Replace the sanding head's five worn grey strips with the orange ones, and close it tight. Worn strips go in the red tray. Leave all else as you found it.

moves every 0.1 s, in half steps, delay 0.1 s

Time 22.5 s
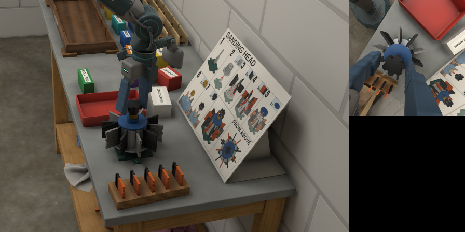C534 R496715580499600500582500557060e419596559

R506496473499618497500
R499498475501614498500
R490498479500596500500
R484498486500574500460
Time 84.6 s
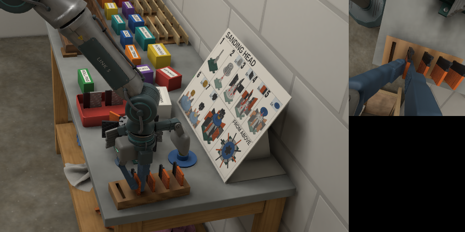C534 R498738522500600500593500538004e428608529

R497426501
R497422501
R497422503
R496422509499492502500
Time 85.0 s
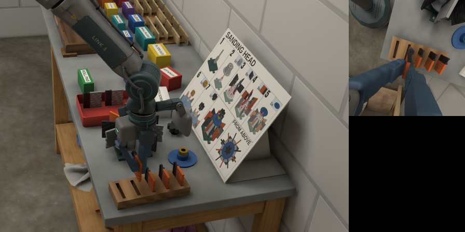C534 R498723522501600500593499538004e423599530

R496426524499478502500
R497444557499446502500
R494464587500416500500
R495478605500400500500
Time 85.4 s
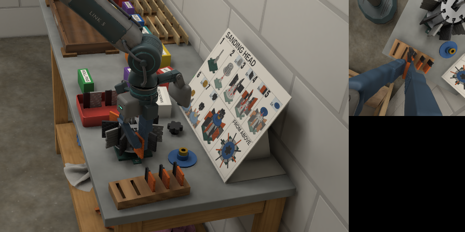C534 R497711530500600500579500562004e418592533

R496480609500396500500
R495482610501394502500
R493482609501392502500
R493480609500392502500
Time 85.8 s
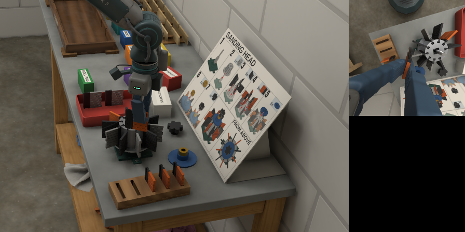C534 R497707553500600500514500599004e416590544

R494480610500394500500
R494482609502394500500
R494484609502394501500
R495488605502396501500
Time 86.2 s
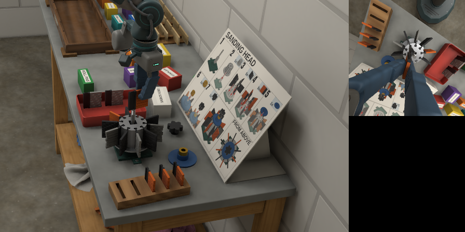C534 R496704576500600500440500580004e415590555

R496500596500406500500
R496532565500436500500
R499562532500468500500
R500562506
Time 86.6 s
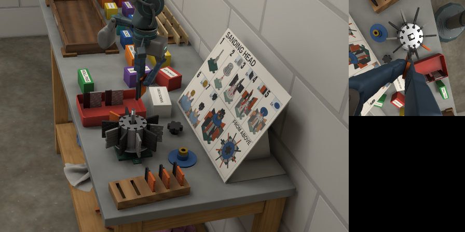C534 R495707593500600499406500535004e416594565

R498542501502498499500
R497516497
R497504499
hold
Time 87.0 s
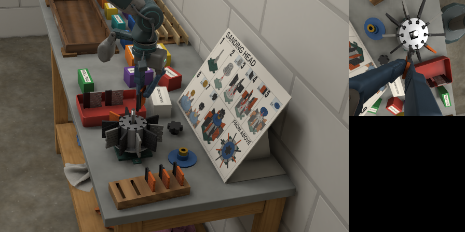C534 R496715593500600500405500533004e419599566

hold
R497496499
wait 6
R499498496
hold
hold
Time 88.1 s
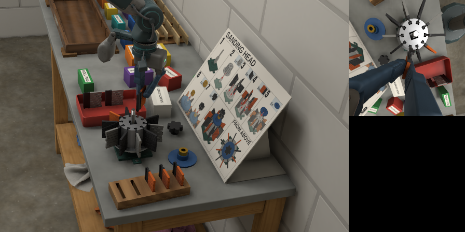C534 R496716593500600500406500533004e419599566

hold
R497504497
R498510494
R498516494
R497516499
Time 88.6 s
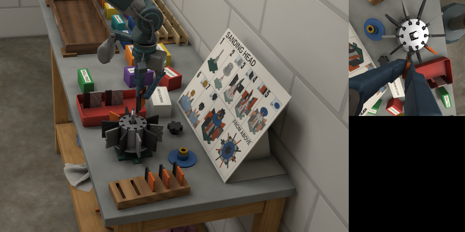C534 R496717592500600500406500533004e419600566

R497518499
R497516499
R497510499
hold
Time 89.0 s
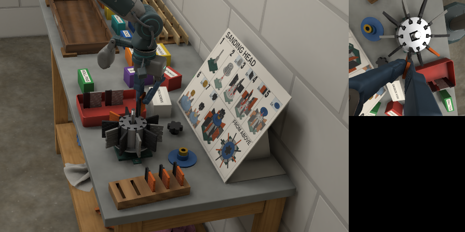C534 R496721592500600500406500533004e420602566

hold
hold
R497516499
R497538499
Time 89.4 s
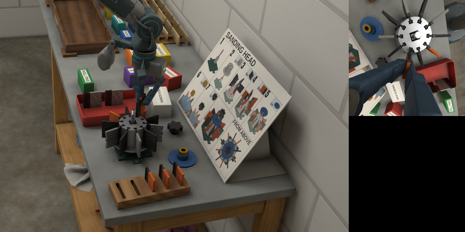C534 R496722592500600500406500533004e421602566

R500552500
R500552500
R497540499
R497524499500500500511
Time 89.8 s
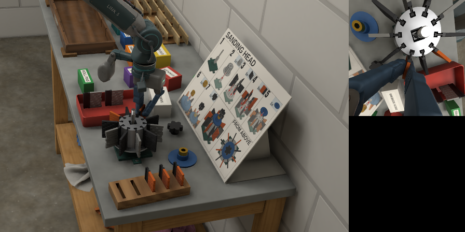C534 R496733592500600500406500533004e424608567

R497510499
hold
hold
hold
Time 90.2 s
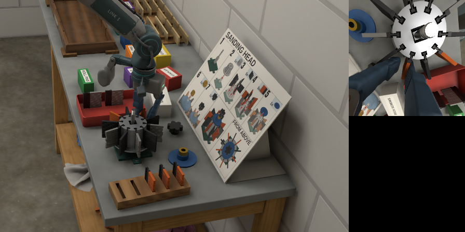C534 R496735592499600500406500533017e425610568

hold
R496476499
R492456501
R492436501
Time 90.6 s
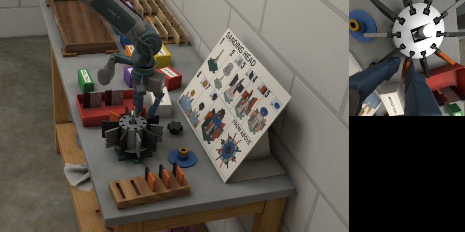C534 R495732592500600500406500533017e424609568

R497430497500506500500
R510432486500530500500
R520442474500556500500
R530462463500580500500
